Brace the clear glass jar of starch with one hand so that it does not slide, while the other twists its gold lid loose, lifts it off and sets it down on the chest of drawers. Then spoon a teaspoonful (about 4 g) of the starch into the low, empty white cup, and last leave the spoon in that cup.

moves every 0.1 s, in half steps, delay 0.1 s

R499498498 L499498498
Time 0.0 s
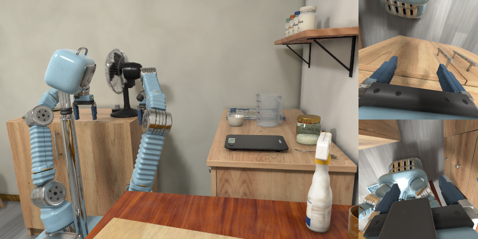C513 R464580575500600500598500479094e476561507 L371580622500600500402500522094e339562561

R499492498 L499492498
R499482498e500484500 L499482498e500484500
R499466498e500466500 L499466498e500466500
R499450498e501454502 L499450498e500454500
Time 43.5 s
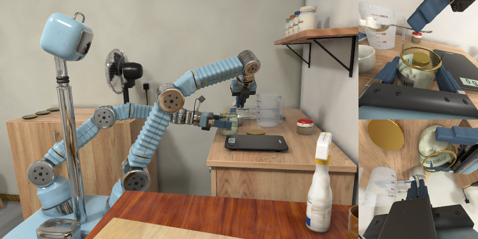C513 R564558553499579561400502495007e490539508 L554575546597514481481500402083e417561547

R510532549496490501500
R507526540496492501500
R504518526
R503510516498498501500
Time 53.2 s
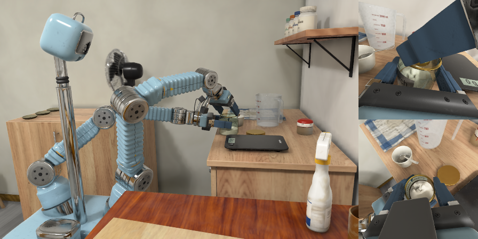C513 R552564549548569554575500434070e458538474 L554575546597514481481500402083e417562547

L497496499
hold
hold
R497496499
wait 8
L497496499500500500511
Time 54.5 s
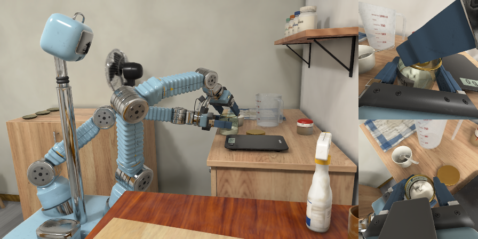C513 R552564549548569554575500434070e458538474 L554575546597514481481500402083e417562547

hold
hold
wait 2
L492498501
L482498502
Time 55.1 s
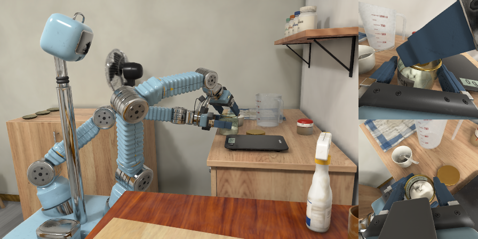C513 R552564549548569554575500434070e458538474 L554574546597514481481500402094e417562547

L466494507
L454488507
R497492499 L436484511
R497486499 L423480509
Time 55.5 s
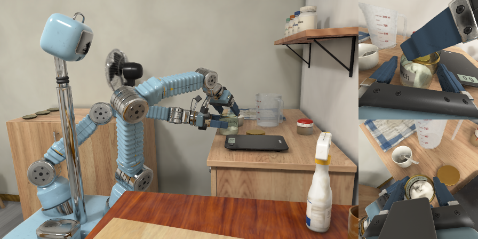C513 R552564549548569554575500434070e458538474 L549574547597514481481500402094e412557550

R501474497500502500500 L410474513
R508464493500504500500 L399468515
R524456484501512502500 L398468517e413444498
R542456473501518504500 L408470516
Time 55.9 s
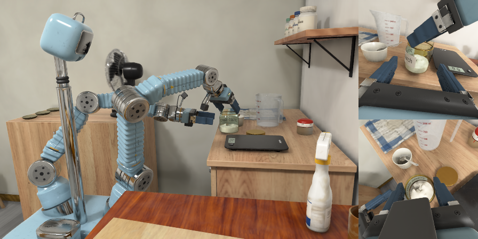C513 R553560548548570553574500433070e459537475 L533569550597513481481500402094e397545552

R563464462501526504500 L430476511
R579472452501530504500 L452484508
R588482447499534504500 L475492502
R592488446499534504500
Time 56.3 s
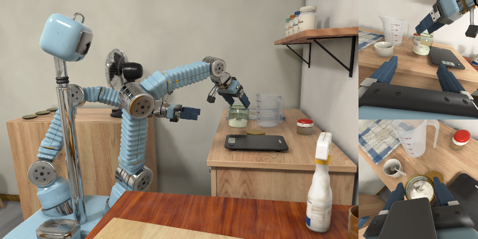C513 R564554542553571545563503422070e464535482 L518565553597514481481500402094e384538552

R594494445497536503500
R592498446496534501500
R591500444496534499500
R590500442497534499500
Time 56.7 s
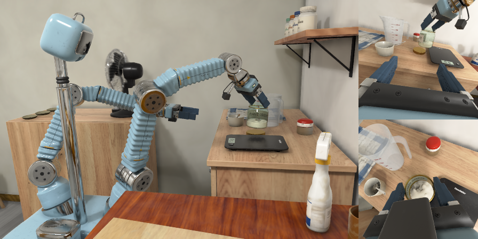C513 R580553533559574533546503411070e474534493 L517565553597514481481500402094e383538552

R590500440497534497500
R589500439496534495500
R586502435497534492500
R583504434499534492500
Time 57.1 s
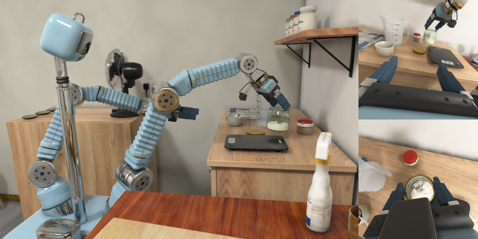C513 R600554520566574515522500403070e486537505 L517565553597514481481500402094e383538552

R575510439499530492500
R563518447500524494500
R544524460500518494500
R527526474501512496500
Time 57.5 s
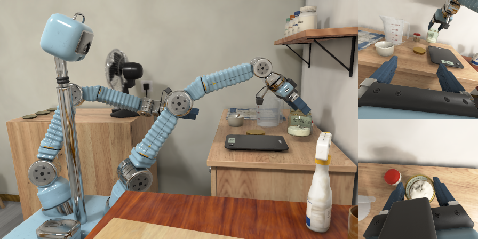C513 R616557509570571501502499400070e500545513 L517565553597514481481500402094e383537552

R511524488
R503520495
R497512497
R497504497499500498524
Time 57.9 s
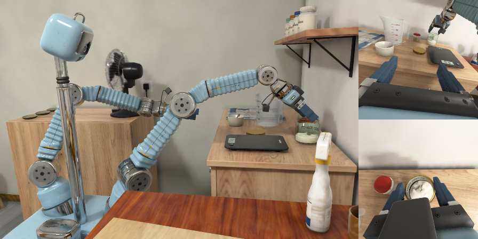C513 R620563506571570498497500400070e501546514 L517565553597514481481500402094e383537552

hold
hold
R498498501
hold
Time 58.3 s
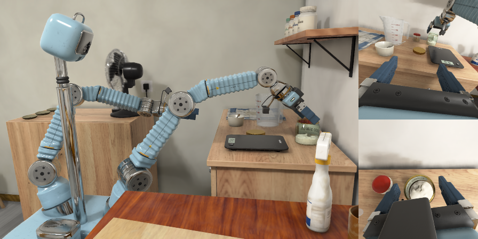C513 R620564505572569497497499400094e501545513 L517565553597514481481500402094e383538552

hold
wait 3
L497494497
L495492497
hold
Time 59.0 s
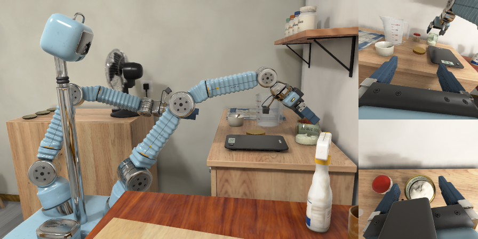C513 R620564506572569498497499400094e501545513 L517565553597514481481500402094e383537552

hold
hold
R491492499
R485484499
R474472498502500499500
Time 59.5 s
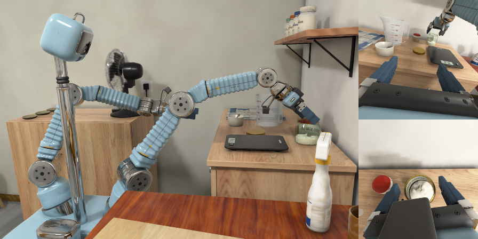C513 R620564506572569497497499400094e500545513 L517564553597514481481500402094e382537552

R466464499
R456450500
R448442503
R444440504
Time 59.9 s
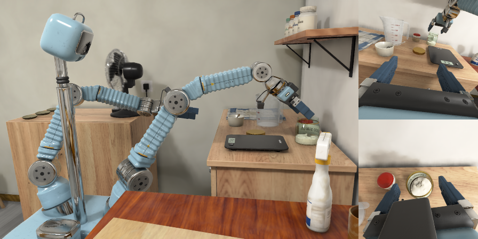C513 R614558506572569498497500400094e495542511 L517564553597514481481500402094e382537552

R449444506
R461454504
R472466503
R484482501
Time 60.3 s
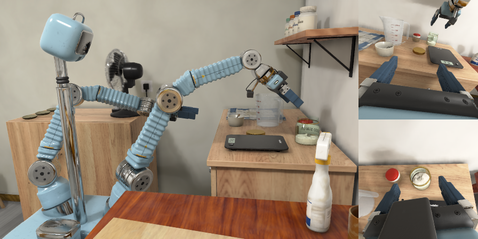C513 R604547507572569498497500400094e488538507 L517564553597514481481500402094e383537552

hold
hold
hold
hold
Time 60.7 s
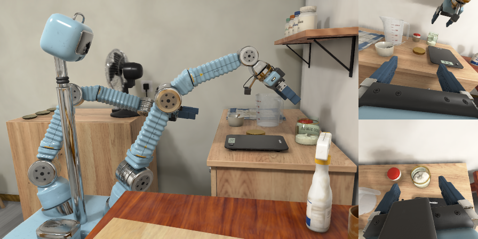C513 R603545507572569498497500400094e487538506 L517564553597514481481500402094e383537552

hold
R497496499
hold
hold
